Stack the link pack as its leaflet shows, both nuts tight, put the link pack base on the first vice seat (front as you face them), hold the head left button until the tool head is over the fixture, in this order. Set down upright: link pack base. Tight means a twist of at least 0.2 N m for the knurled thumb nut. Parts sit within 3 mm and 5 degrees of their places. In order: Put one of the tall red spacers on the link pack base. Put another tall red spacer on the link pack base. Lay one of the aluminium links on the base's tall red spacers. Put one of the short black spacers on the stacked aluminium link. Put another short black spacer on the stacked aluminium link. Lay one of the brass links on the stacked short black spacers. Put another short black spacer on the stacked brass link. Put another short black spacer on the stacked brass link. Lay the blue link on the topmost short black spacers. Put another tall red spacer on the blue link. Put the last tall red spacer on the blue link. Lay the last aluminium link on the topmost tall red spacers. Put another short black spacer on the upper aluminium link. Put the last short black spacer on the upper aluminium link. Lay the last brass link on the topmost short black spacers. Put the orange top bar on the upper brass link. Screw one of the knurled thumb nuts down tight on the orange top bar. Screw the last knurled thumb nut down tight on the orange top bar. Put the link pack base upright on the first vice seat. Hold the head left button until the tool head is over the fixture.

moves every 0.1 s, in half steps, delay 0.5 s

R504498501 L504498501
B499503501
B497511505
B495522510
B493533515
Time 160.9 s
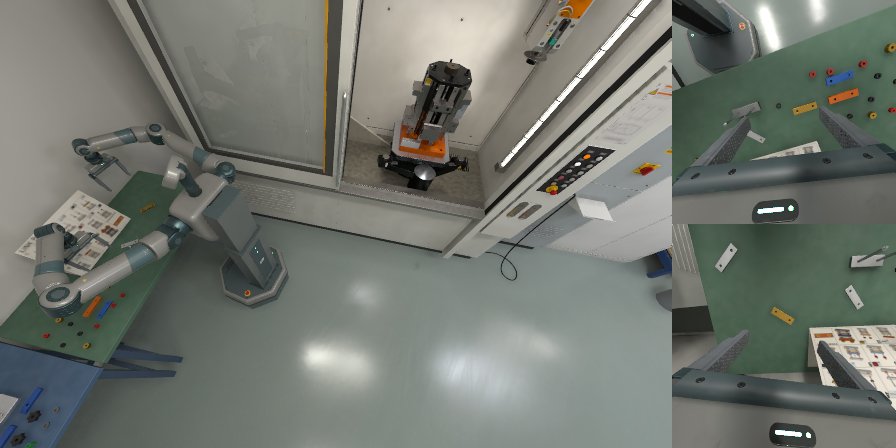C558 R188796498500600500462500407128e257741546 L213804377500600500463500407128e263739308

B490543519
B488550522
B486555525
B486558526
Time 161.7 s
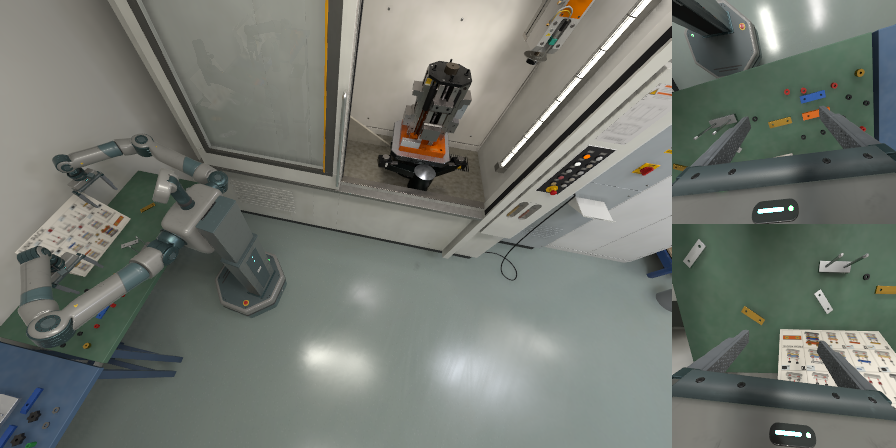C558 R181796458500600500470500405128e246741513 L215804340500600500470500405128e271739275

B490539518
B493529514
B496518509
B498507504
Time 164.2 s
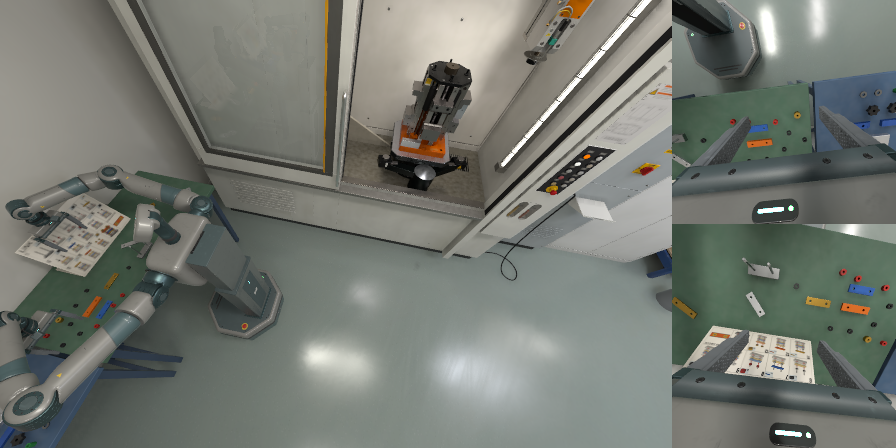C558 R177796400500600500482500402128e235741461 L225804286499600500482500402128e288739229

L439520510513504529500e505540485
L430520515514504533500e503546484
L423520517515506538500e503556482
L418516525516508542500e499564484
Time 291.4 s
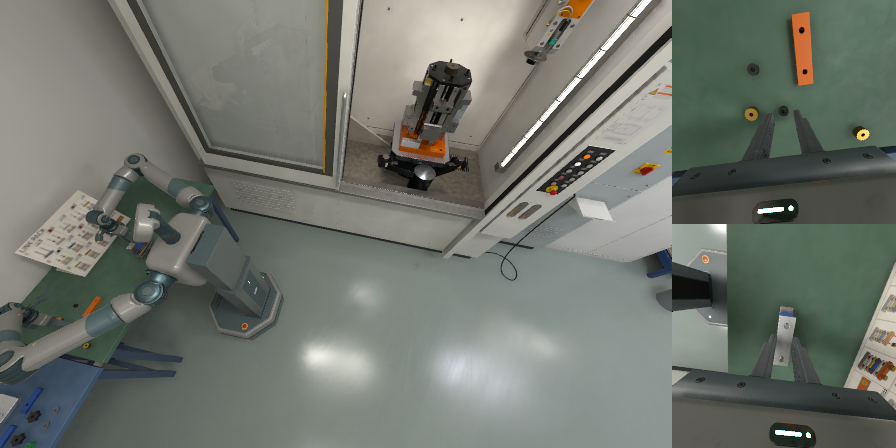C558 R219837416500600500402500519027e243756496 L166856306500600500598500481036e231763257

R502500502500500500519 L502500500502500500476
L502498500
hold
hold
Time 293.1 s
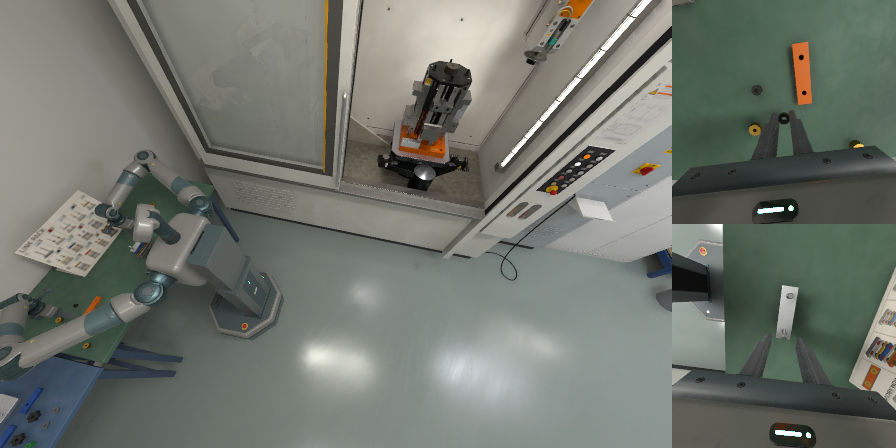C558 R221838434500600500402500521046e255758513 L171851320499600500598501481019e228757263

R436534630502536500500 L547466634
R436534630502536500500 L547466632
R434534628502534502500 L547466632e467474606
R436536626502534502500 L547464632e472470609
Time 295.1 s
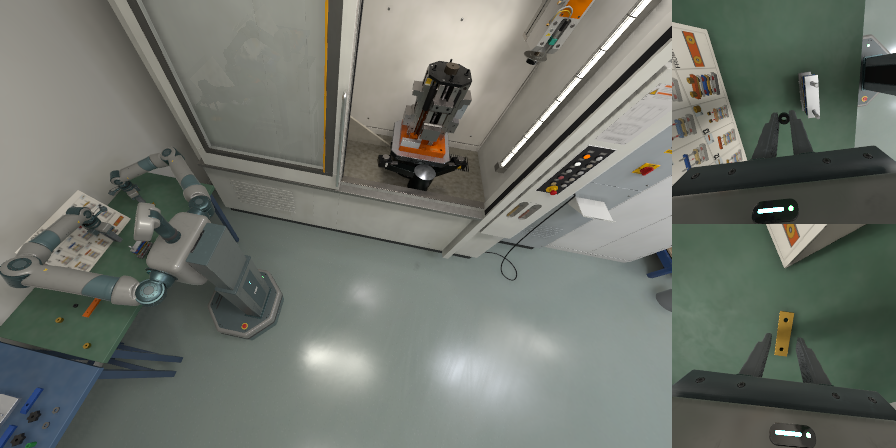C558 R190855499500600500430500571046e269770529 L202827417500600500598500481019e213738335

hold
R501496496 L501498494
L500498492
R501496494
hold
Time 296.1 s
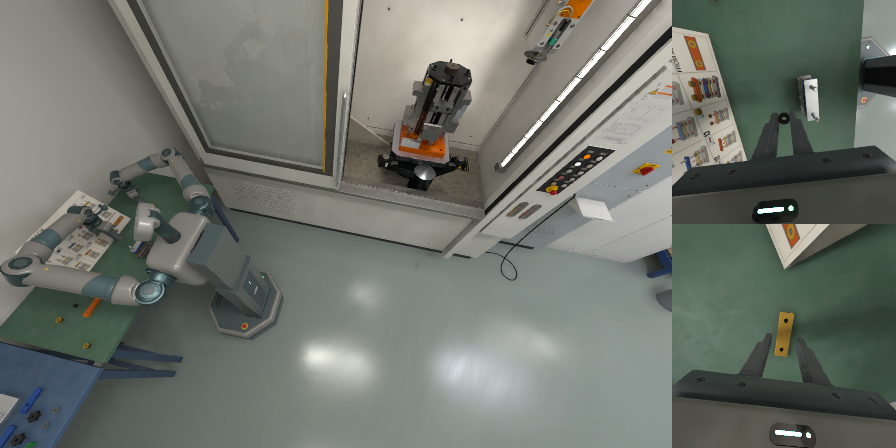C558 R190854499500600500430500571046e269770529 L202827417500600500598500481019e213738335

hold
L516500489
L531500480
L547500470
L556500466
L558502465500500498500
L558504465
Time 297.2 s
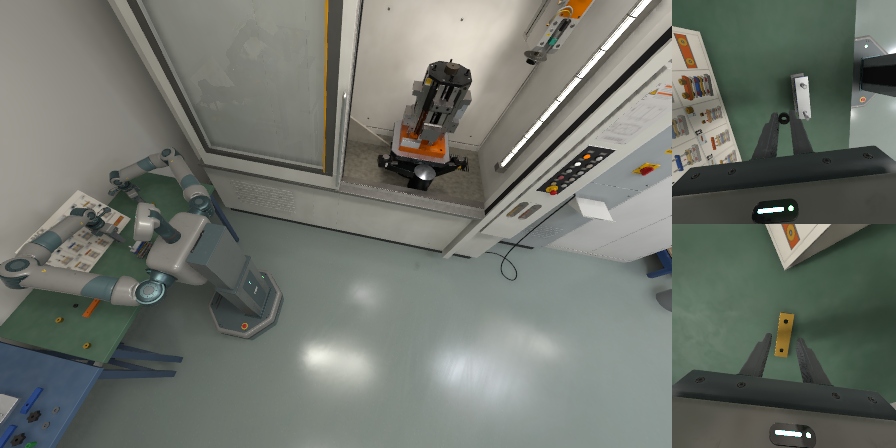C558 R190855498500600500430500571046e268770528 L209827413499600500598501481019e214736330

L507514495
hold
L502502498
hold
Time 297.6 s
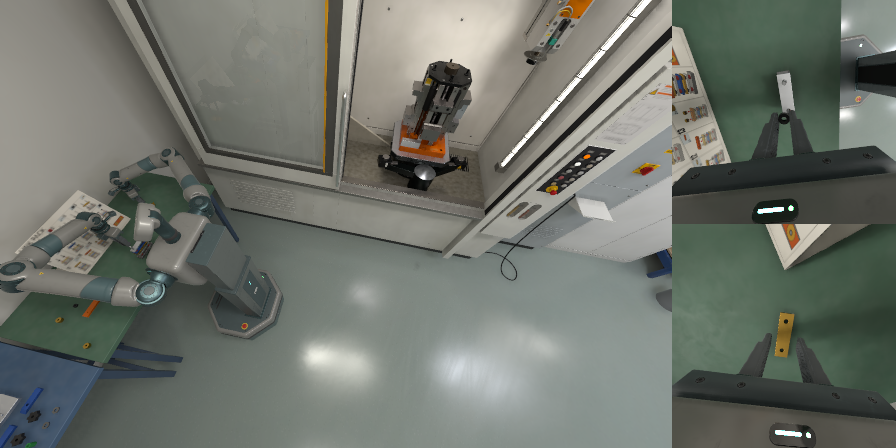C558 R190855498500600500430500571046e268770528 L216829409500600500598500481019e214735328

hold
L502520498
L500538498
L501550496
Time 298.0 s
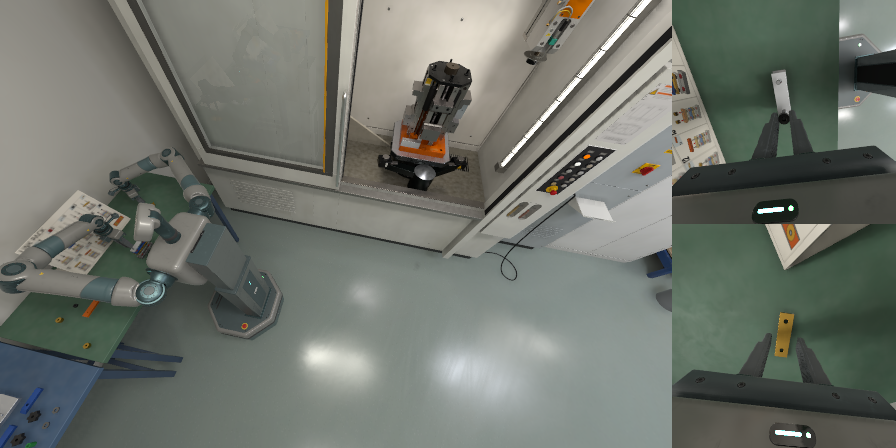C558 R190855499500600500430500571046e268770528 L217832408500600500598500481019e214736328

L501546496500500500520
L503532496
hold
hold
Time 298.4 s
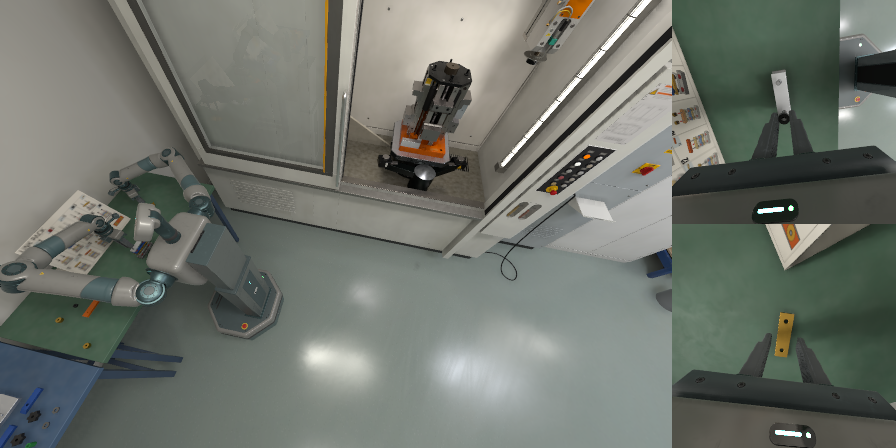C558 R190854498500600500430500571046e268770528 L218834408500600500598500481019e213737329

L502500498
hold
hold
L497478483
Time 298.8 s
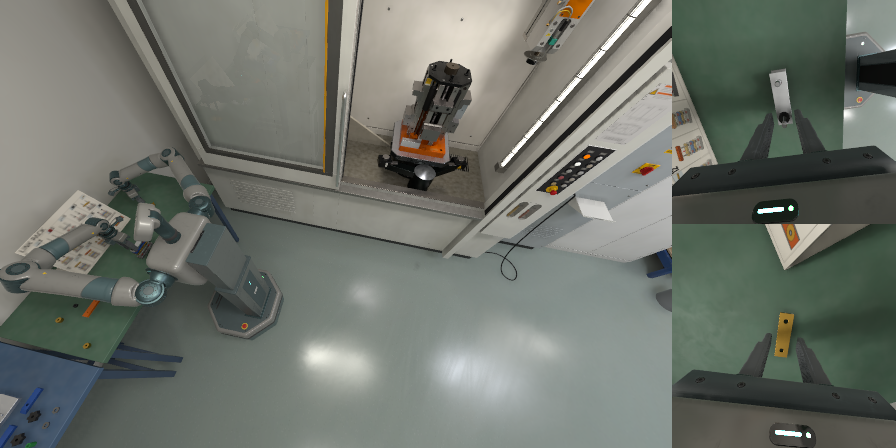C558 R190855499500600500430500571046e268770528 L217840408500600500598499481039e212741330

L493460462
L479462429
R503496496 L465478399e507492402
L446500383
L432514381
L421524383
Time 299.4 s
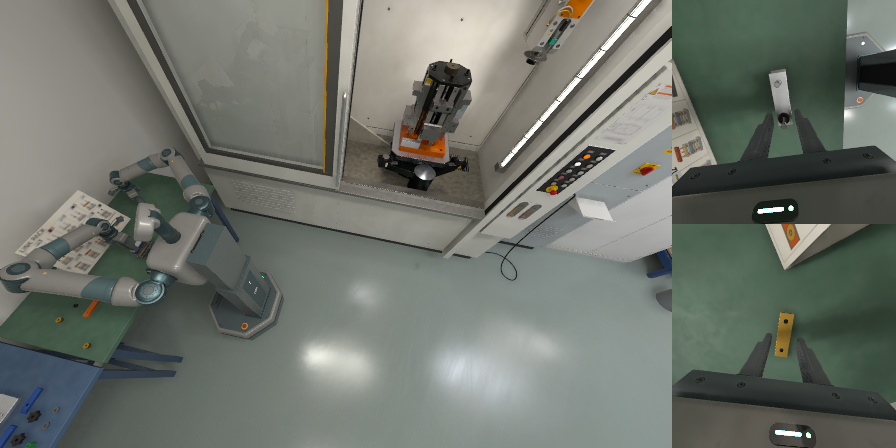C558 R190855499500600500430500571046e268770528 L217839408500600500598500481039e212740327

L414528387e507536402
L412530389e510536410
L412530389500500502497e512536417
L410532388e513538423
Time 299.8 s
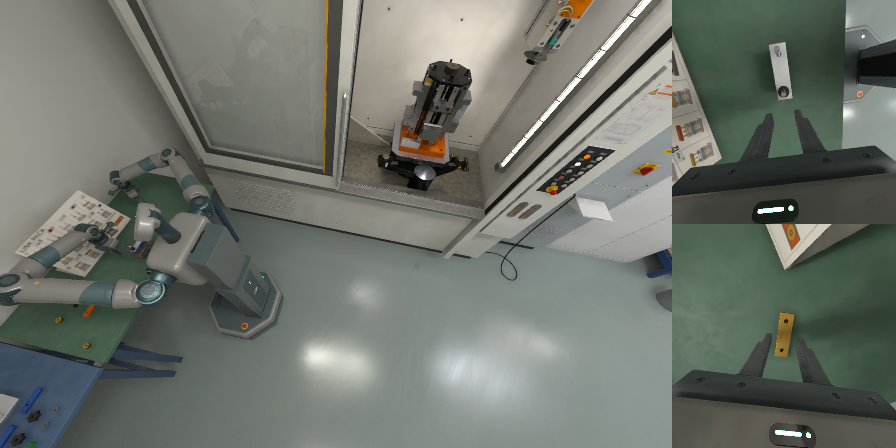C558 R190854498500600500430500571046e268770528 L211836393500600500598500481039e213739310

L410532388
L410532390
L410532390
L410530390
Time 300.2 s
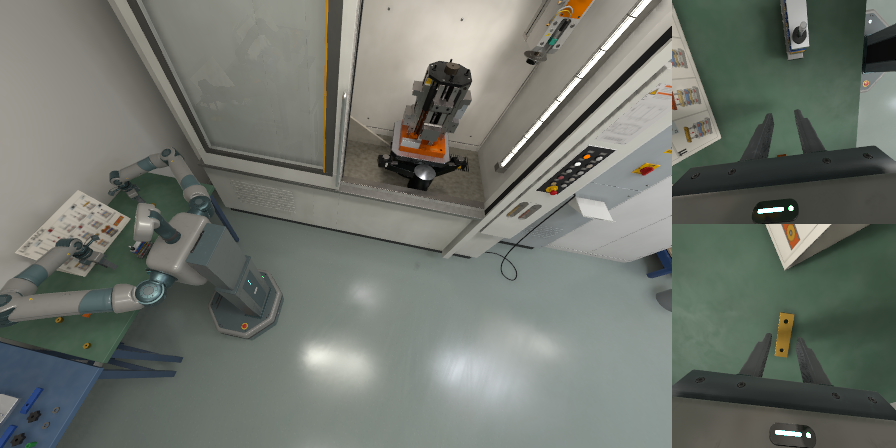C558 R190855498500600500430500571046e269770529 L198841375501600501598499481039e215745295

L410532390
L413530393e506534471
L418528400
L430524413
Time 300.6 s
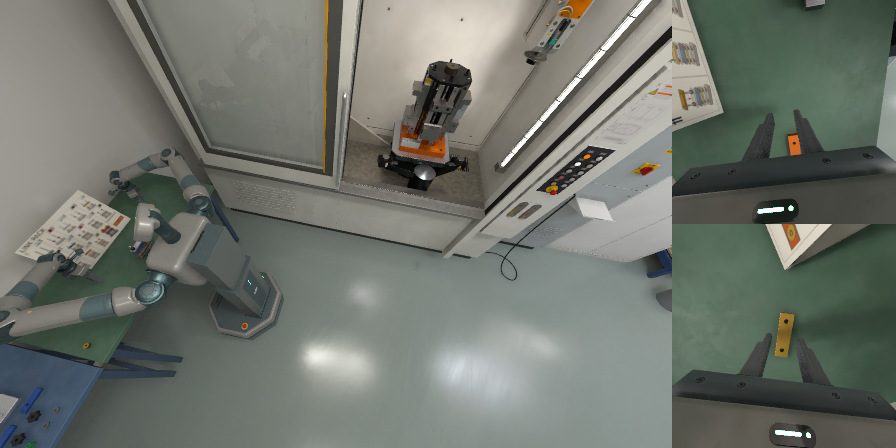C558 R190854498500600500430500571046e269770529 L183846358500600501598500481036e218751283

L443518430
L464512454
hold
hold
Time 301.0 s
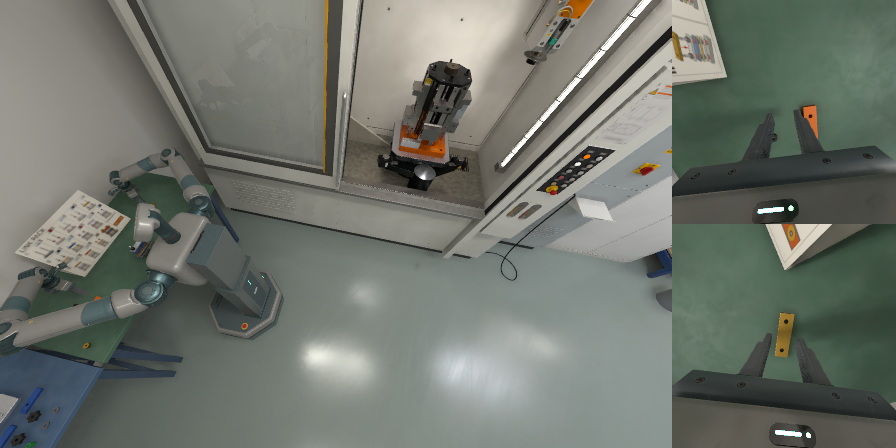C558 R190854498500600500430500571046e269770529 L169851341501600501598499480036e219757276

hold
hold
hold
hold
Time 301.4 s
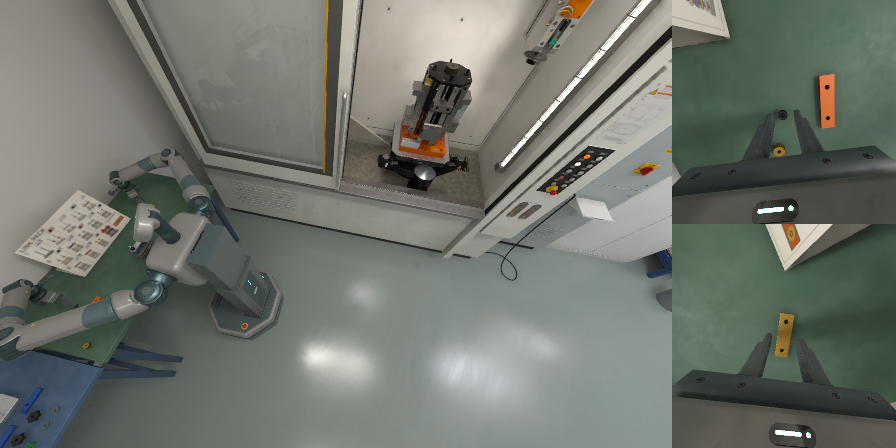C558 R190854498500600500430500571046e269770529 L160854330501600501598500481036e220760274

L502498500
L502498502
hold
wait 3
L504518503
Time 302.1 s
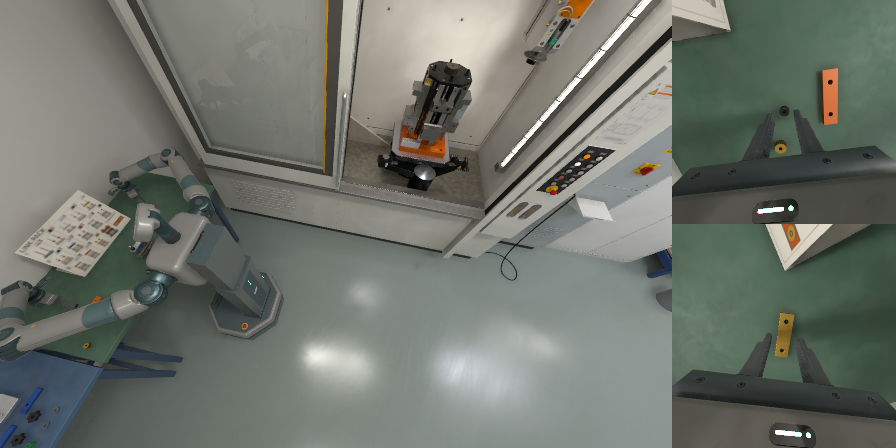C558 R190854498500600500430500571046e269770529 L159855330500600500598500481036e220760274

L505536503
L505546503
L504544503
L504528503
L504516501
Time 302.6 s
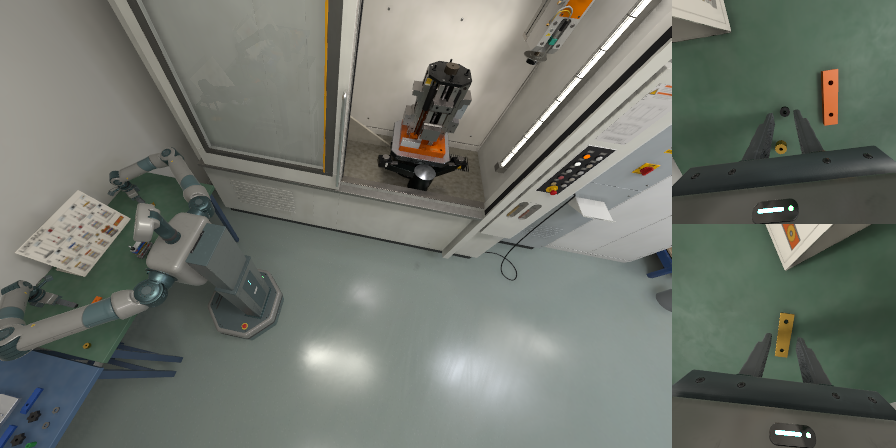C558 R190854498500600500430500571046e269770529 L159855330500600500598500481036e220760275

hold
L502500498500500500476
hold
hold
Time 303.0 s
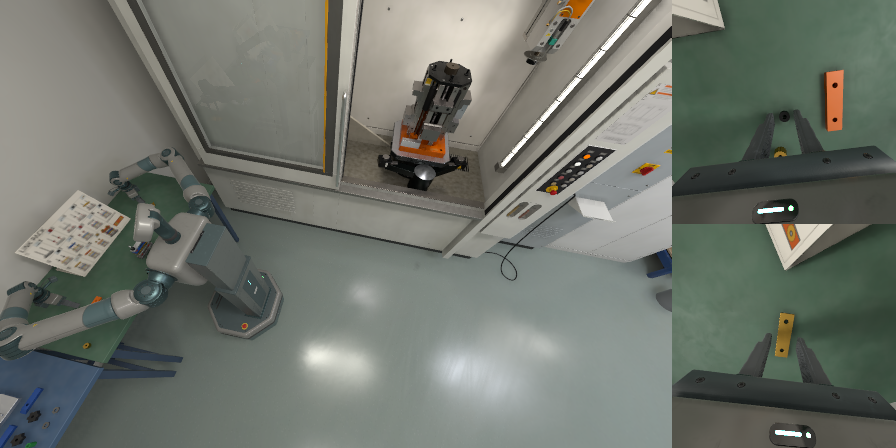C558 R190854498500600500430500571046e269770529 L160862331500600500598500481036e218764276

hold
hold
L502496500500500500492
hold
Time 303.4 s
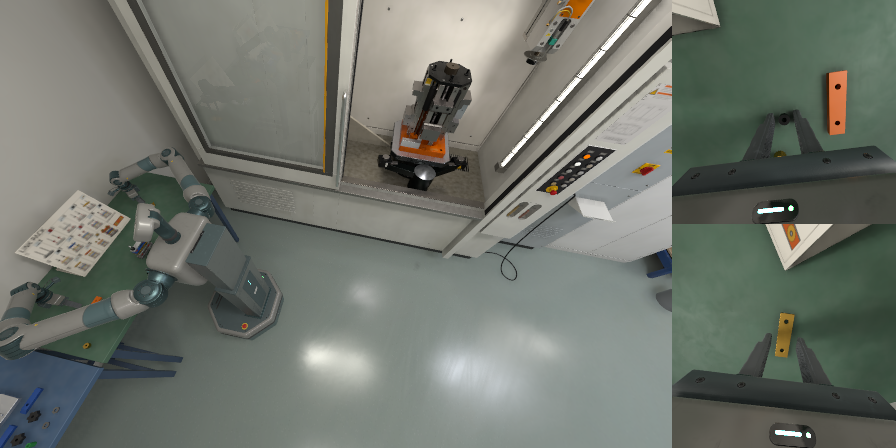C558 R190854498500600500430500571046e269770529 L160863331500600500598500481019e218765276

hold
L502498500
L502494500
L507472507
L512446521
L527430550e495456524
L543428580
L557436605
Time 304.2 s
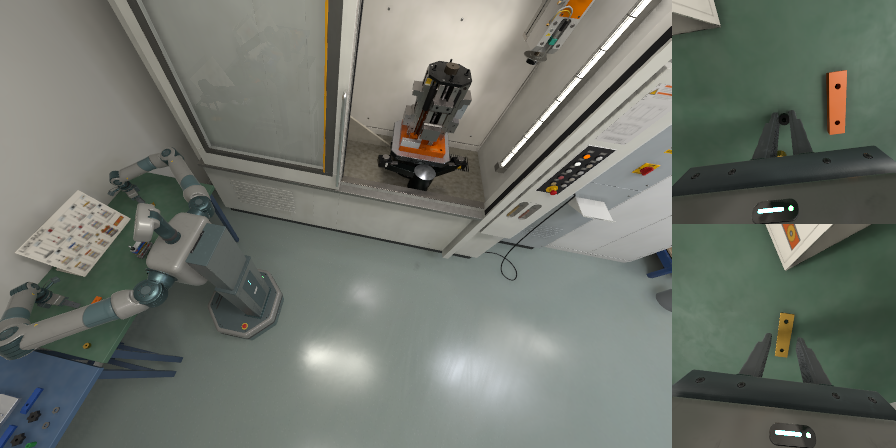C558 R190854498500600500430500571046e269770529 L160863331500600500598500481019e218765276

L564444619
L565452623
L567456625e479464577
L567458627
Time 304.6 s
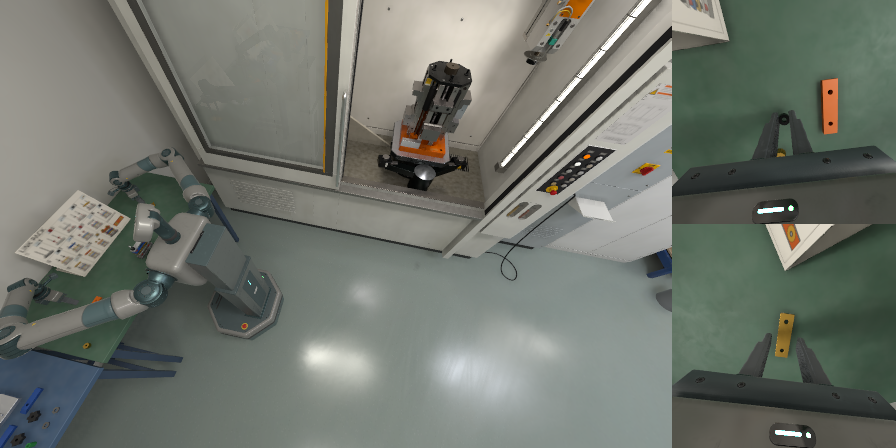C558 R190854498500600500430500571046e269770529 L163854337500600500598500481019e218759278

L567458627
L569458628
L567458625
L569458626e488468602
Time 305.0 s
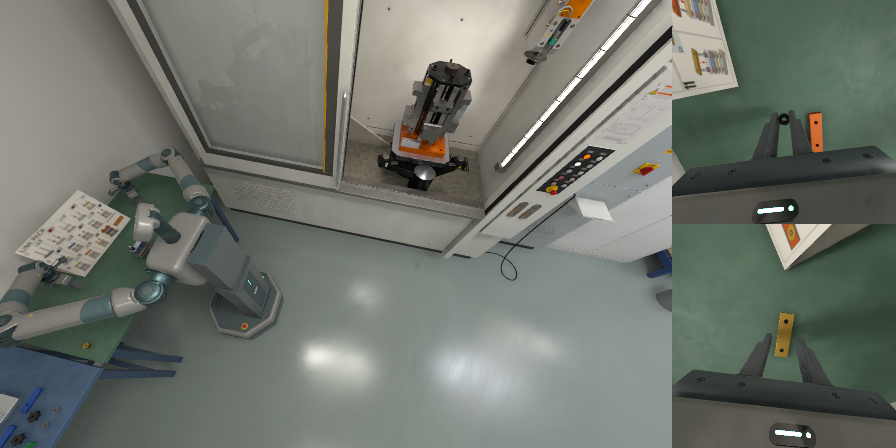C558 R190855498500600500430500571046e268770529 L172846356500600500598500481019e216752287

L567458625
L567458627
L567458625
L565460623
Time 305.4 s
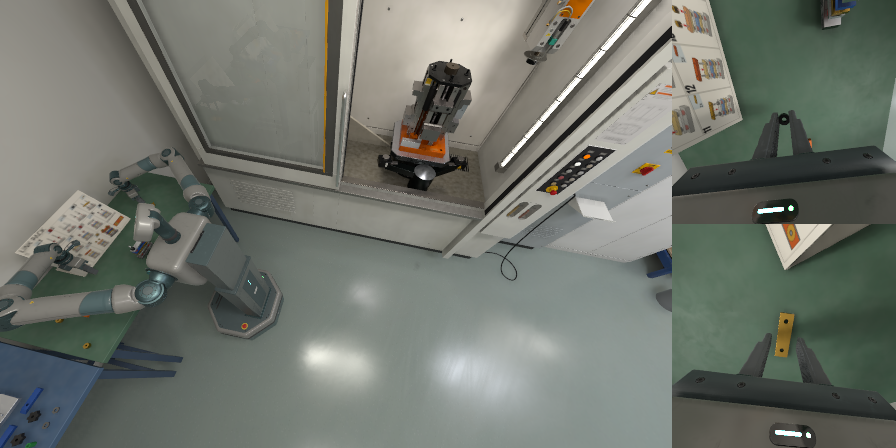C558 R190855498500600500430500571046e268770529 L182839377500600500598500481019e213747301

L563462616e507478607
L554466598
L543472580
L529482549
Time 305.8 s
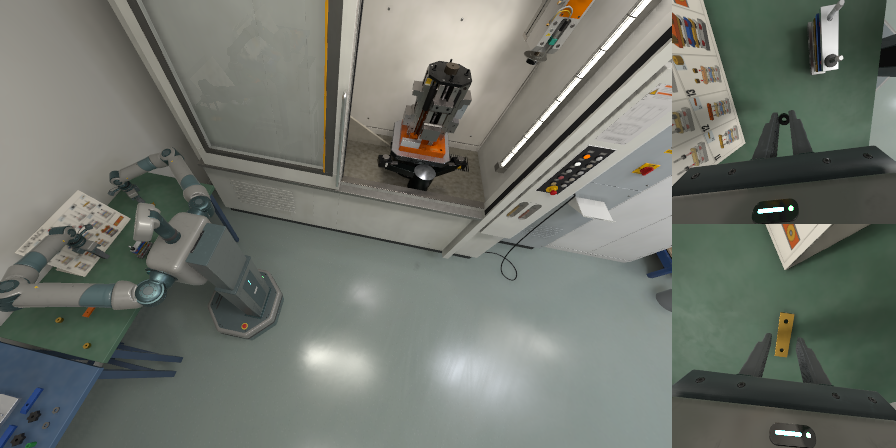C558 R190855499500600500430500571046e269770529 L192833397500600500598500481019e212741318

hold
hold
L504498501
hold
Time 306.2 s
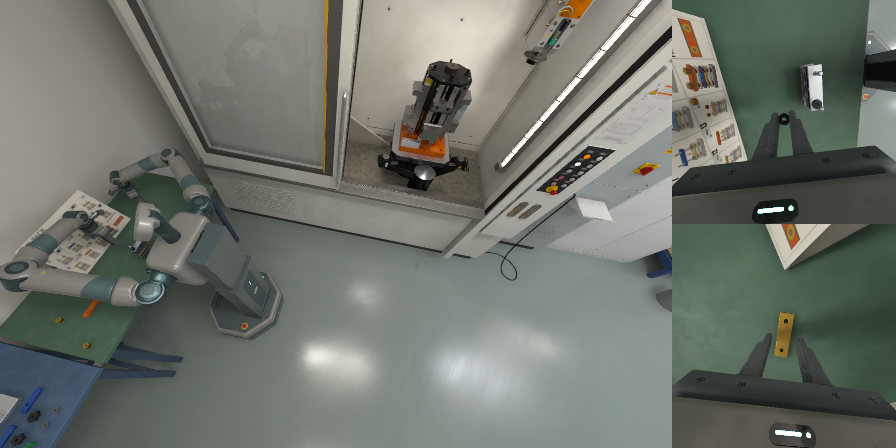C558 R190855499500600500430500571046e268770529 L201828414500600500598500481019e213737333

hold
L502498498
hold
hold
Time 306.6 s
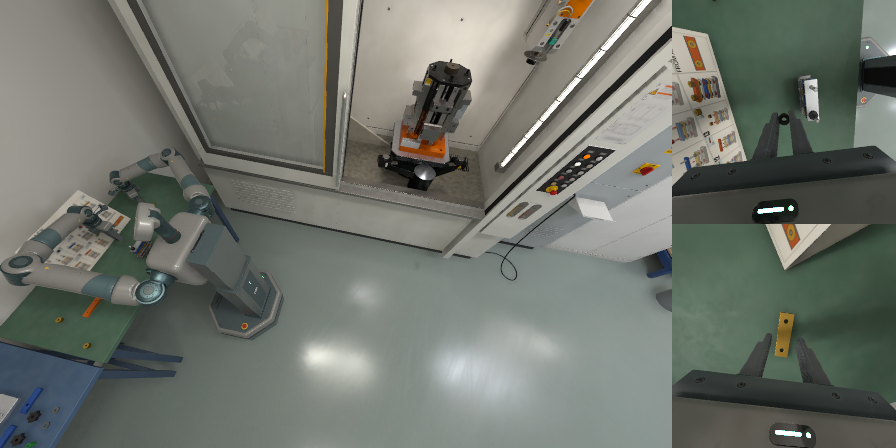C558 R190855498500600500430500571046e268770528 L203827417500600500598500481019e213737336

L501498494
hold
hold
hold
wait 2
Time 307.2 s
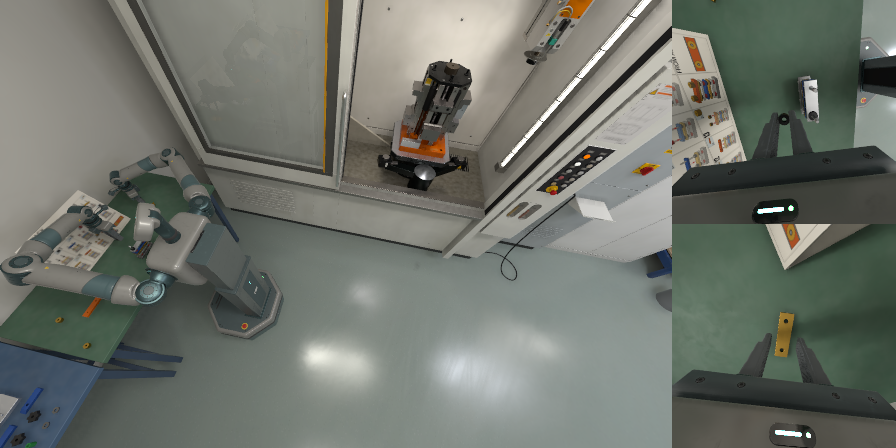C558 R190855499500600500430500571046e268770529 L203827418500600500598500481019e213737336

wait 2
L518498503
L537498511
L555500519
L565500523
L571502524
L569504522
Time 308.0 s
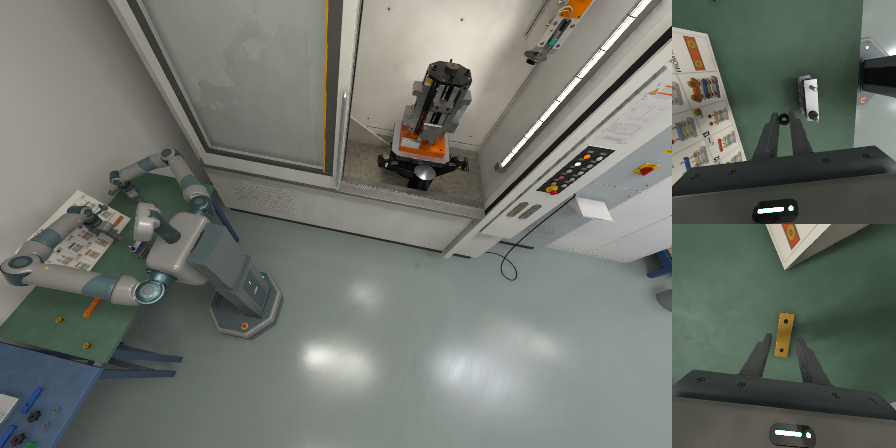C558 R190855499500600500430500571046e268770529 L203827417500600500598500481019e213737335

L559510520
L548516516e506498530
L531520508e502506523
L518522503
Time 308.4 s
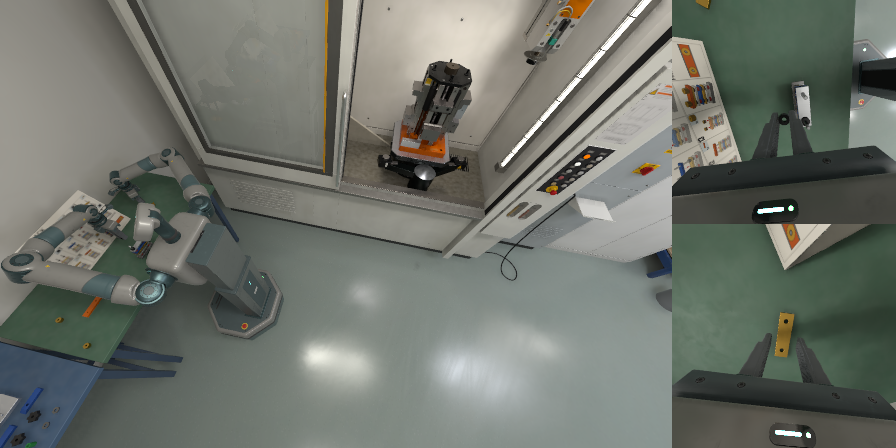C558 R190855499500600500430500571046e268770529 L211827421500600500598500481019e215735339

L508516500
hold
hold
hold
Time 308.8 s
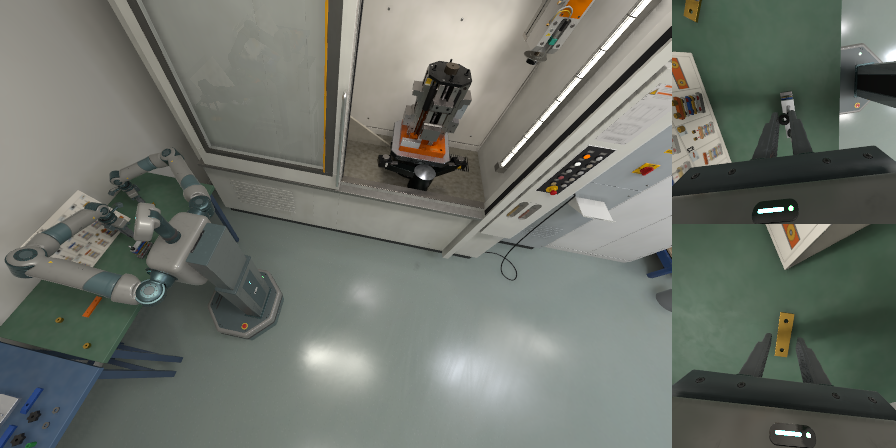C558 R190855499500600500430500571046e268770528 L219829424500600500598500481019e216734344

hold
R502518498 L500518498
R501536496 L500538498
R501546496 L502550498
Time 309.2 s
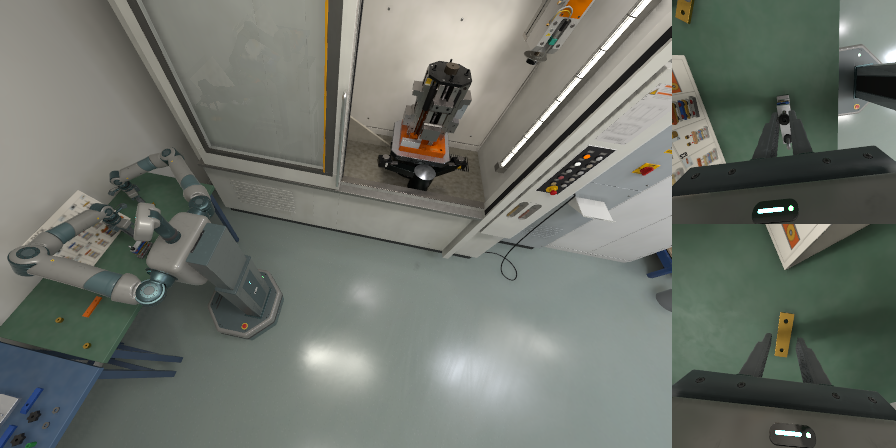C558 R190855498500600500430500571046e268770528 L221832425500600500598500481019e215735344

R501542496 L502546498
R501528496 L503532496
R502514498
hold
R502500498502500500469 L502500498500500500520
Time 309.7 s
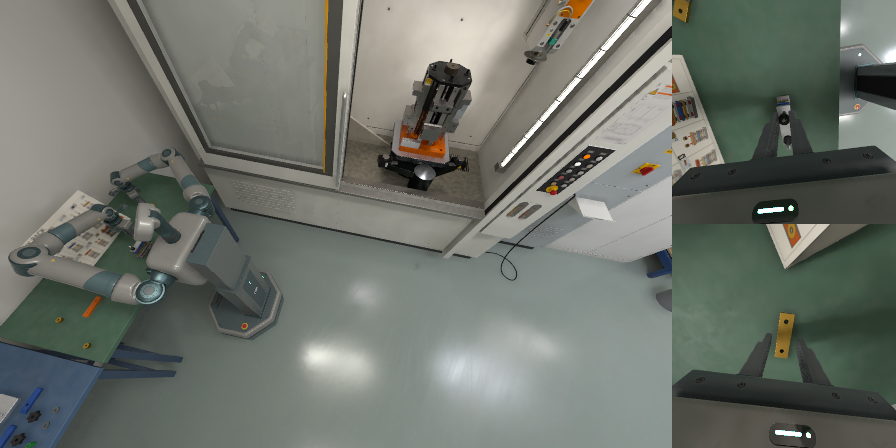C558 R190858498500600500430500571046e268773528 L221835425500600500598500481019e214738345

hold
hold
hold
hold
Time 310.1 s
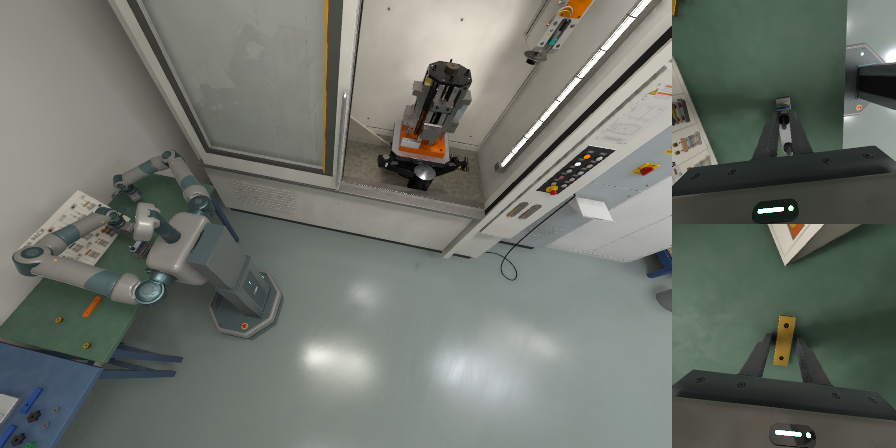C558 R190863498500600500430500571046e267774528 L221840425500600500598500481018e214740346

hold
R502472490 L498478479
R504446478500496500500 L492462458
R508424447500490500500 L485460420
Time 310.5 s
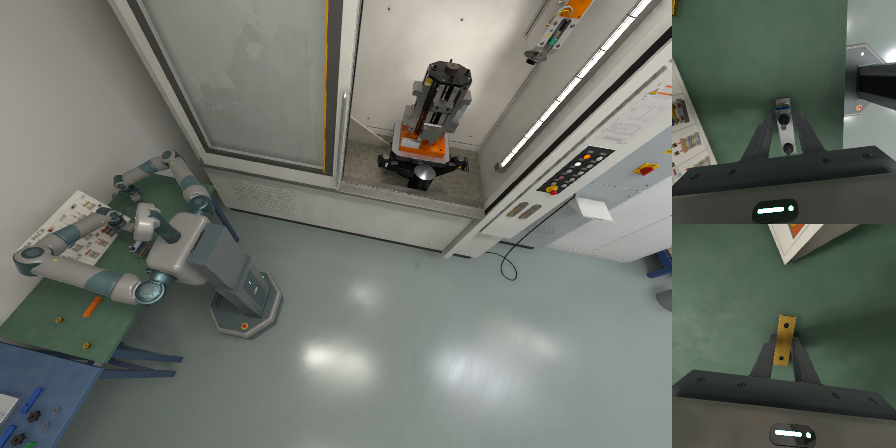C558 R190863498500600500430500571027e267774528 L221840425500600500598500481038e214740346

R516420418500482500500 L480472386e497478393
R521428392500476500500 L474486364e497486373
R522436378500472498500 L467496355e499496361
R523444372500472498500 L461508356e500510364
R524448370500472498500 L455518357e504520366
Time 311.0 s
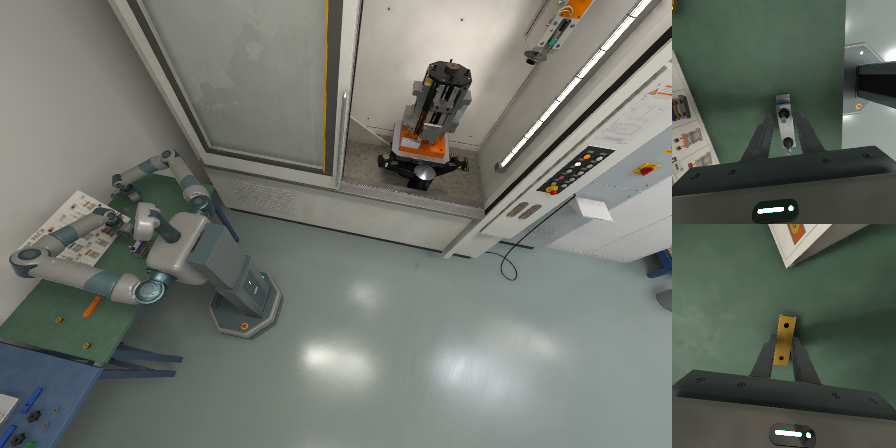C558 R190857496500600500428500570027e267772528 L220837420500600500598500481038e214738340

R526450369500470500500e454466452 L448526361e507528371
R524450368498470500500e453466448 L446532363500500500505e513534374
R524450366498470500500 L441536364
R524452366498472500500 L441538364
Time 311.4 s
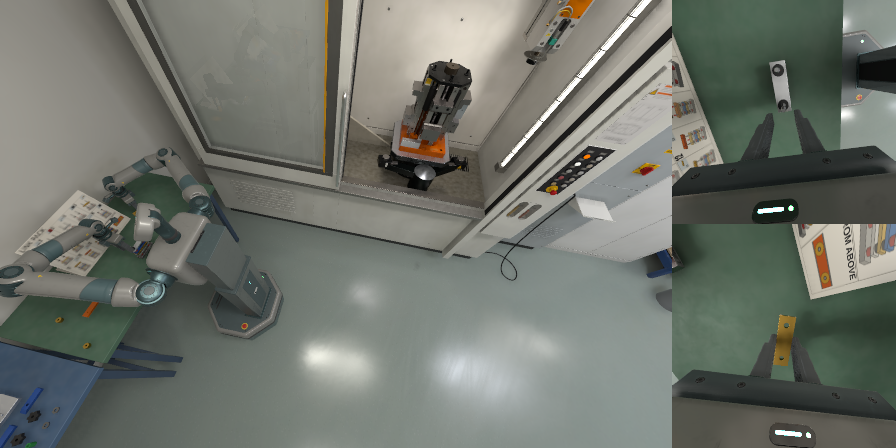C558 R193847478500600500419500559027e264766524 L215835398500600500598500481038e214736319

R524452366500472500500 L439538366498500502500
R526452369500472500500 L439538366e528540398
R525454374500472500500 L439538366e531538404
R523456382500474500500 L440538368e534538409
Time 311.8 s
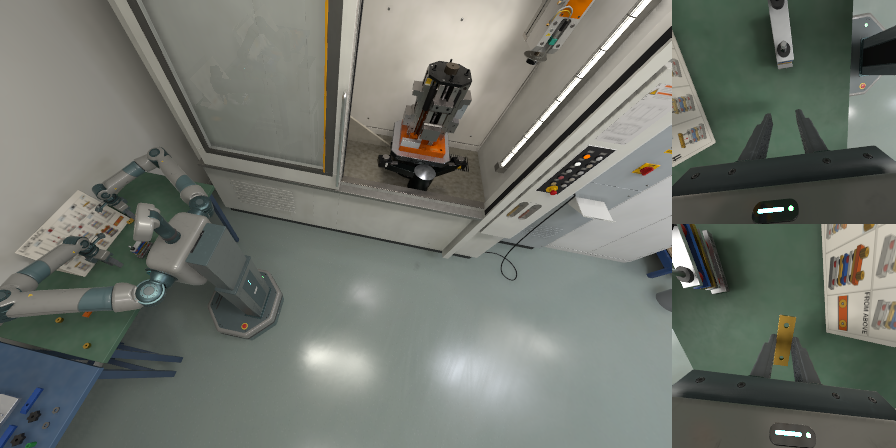C558 R197839457500600500411500545027e257760517 L206840376500600501598500481043e216740298

R522462398498478500500 L442536370e533544417
R518470418498482500500 L445536377e532560419
R512478447498488500500 L452530393e528560432
L462524415e522548449
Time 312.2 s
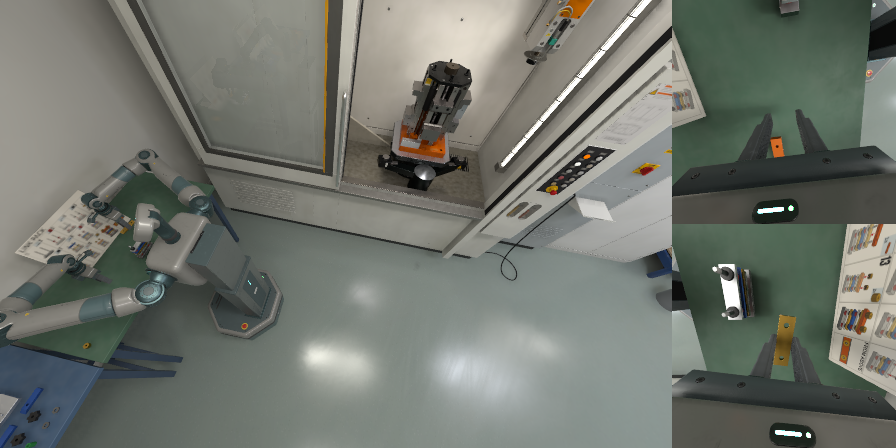C558 R200832436500600501405500531027e249756506 L196846355500600501598500480043e221747280

L476514444e514526472
hold
hold
hold
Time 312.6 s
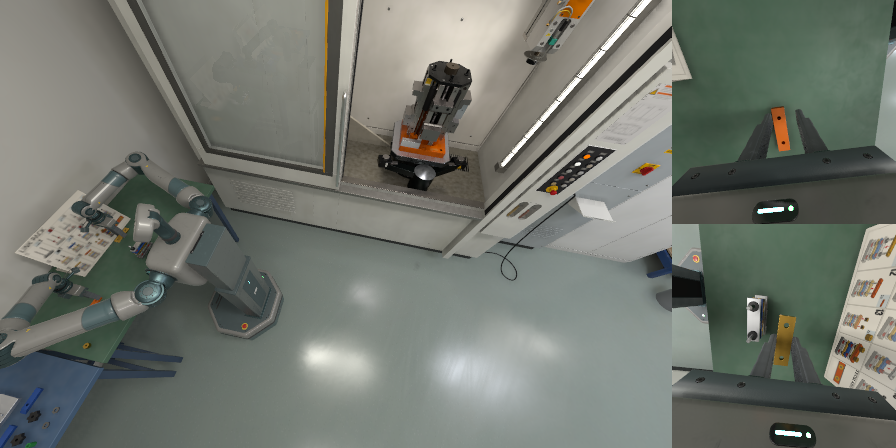C558 R203827422500600500402500521027e244752496 L187852335500600501598500481043e226755266

hold
hold
hold
hold
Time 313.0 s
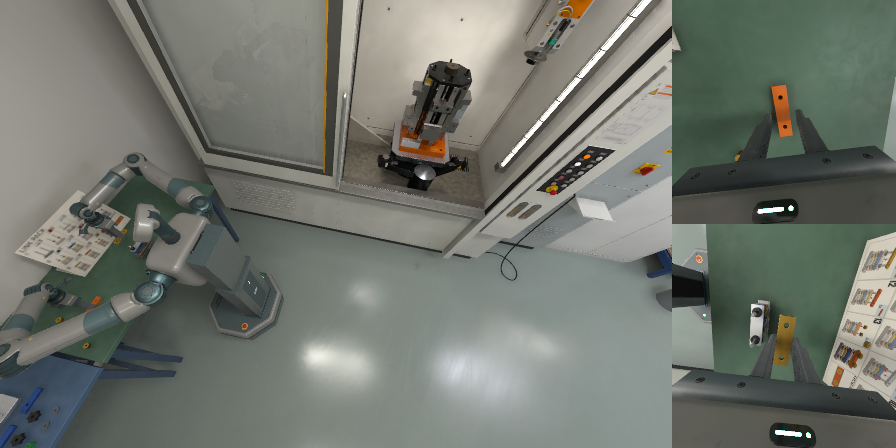C558 R204827421500600500402500520027e244752496 L184854328500600500598500481043e229758262

R503498505 L503496505
L503496507
R503498505
hold
hold
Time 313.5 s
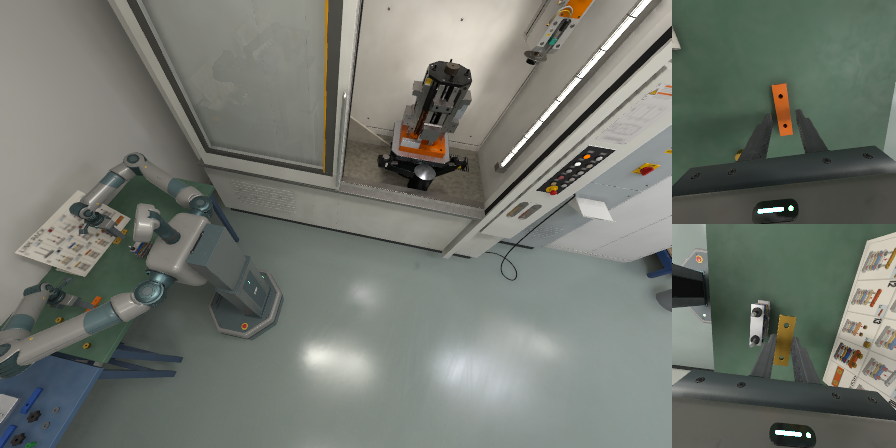C558 R203827421500600500402500520027e244752496 L183854328500600500598500481043e229758262

hold
hold
hold
hold
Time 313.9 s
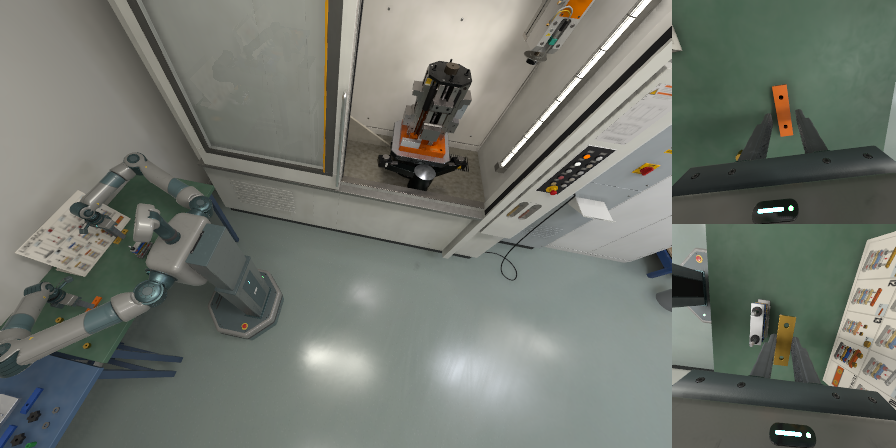C558 R204827421500600500402500520027e244752496 L184854329500600500598500481043e228758262

R517498497
R532498492
R549500487
R558500483
R563502482e502490498
R561504481
R552510486
R541516490
